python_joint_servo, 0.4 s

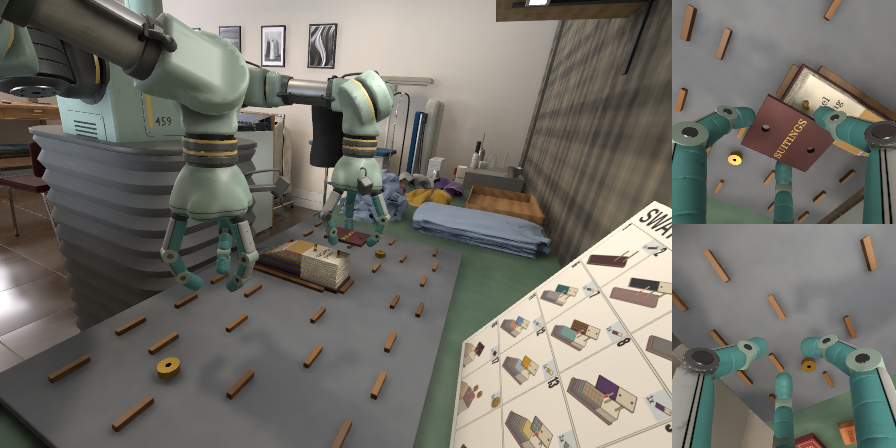R joints 108 45 -118 125 -112 84 -67, 403 -208 112, 0 0 -100, 50 -87 0, 37, tips 0 -26 147, 23 13 147, -23 13 147. L joints 90 19 -94 96 -123 104 -75, 492 40 112, 1 0 -100, -50 -87 -1, 63, tips 0 40 147, 33 -19 147, -35 -21 147. Torso joints 346. Base. Camera 693 -481 330, -39 86 -34, 90 44 8
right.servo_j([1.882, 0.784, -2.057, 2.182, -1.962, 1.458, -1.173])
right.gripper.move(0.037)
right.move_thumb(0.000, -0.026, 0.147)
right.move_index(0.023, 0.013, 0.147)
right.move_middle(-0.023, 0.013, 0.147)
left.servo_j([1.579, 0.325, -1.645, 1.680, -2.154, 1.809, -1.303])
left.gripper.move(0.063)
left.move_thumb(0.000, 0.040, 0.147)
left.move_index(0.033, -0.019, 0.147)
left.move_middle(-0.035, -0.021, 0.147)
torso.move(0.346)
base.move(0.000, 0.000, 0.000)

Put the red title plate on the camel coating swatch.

right.servo_j([1.881, 0.784, -2.057, 2.182, -1.962, 1.459, -1.173])
left.servo_j([1.575, 0.347, -1.642, 1.763, -2.157, 1.817, -1.246])
left.gripper.move(0.048)
left.move_thumb(0.000, 0.035, 0.146)
left.move_index(0.029, -0.016, 0.146)
left.move_middle(-0.030, -0.015, 0.146)
